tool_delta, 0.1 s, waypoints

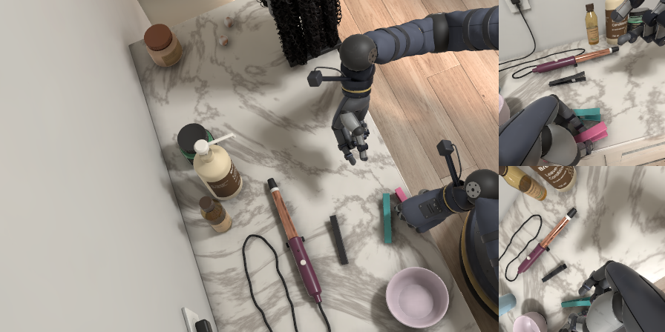R -13 1194 529, 24 38 -90, -51 83 22, 18, tips 15 24 124, 15 70 126, 7 43 74, -10 40 66, -21 39 60. L 86 1323 461, -18 91 37, 90 0 44, 2, tips 16 -34 124, 16 -58 125, 7 -45 66, -10 -42 58, -21 -41 53. Camera 1338, -19 90 40, 98 20 0

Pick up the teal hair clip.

R500500500500500500509t500494500i500506500m500500500r500500500l501500499 L500500500500503500499i500500500m500500500r500500501l500500500
